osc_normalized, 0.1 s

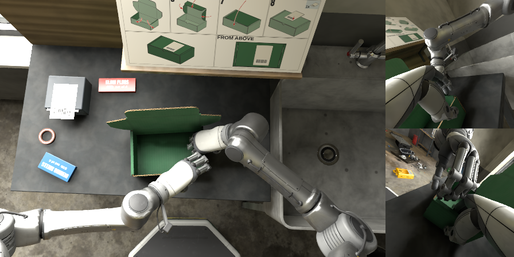R 528 -65 27, -1 7 -100, -8 99 7, 3, tips 18 43 131, 25 62 134, 6 62 133, -11 62 131. L 450 -49 89, 20 -40 -89, -66 62 -42, 41, tips 14 -22 134, 25 -79 135, 7 -79 136, -11 -80 131. Base. Camera 381 -25 1079, 20 0 -98, 1 -100 1

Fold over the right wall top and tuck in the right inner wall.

[0.000, 0.000, 0.000, 0.000, 0.000, 0.000, 1.00, -0.010, -0.020, 0.013, -0.001, 0.008, -0.001, 0.000, 0.000, 0.000, 0.000, 0.000, 0.000, -0.001, 0.003, -0.008, 0.000, 0.000, 0.000, 0.22, 0.000, 0.000, 0.000, 0.000, 0.000, 0.000, 0.000, 0.000, 0.000, 0.000, 0.000, 0.000, 0.000, 0.000, 0.000]
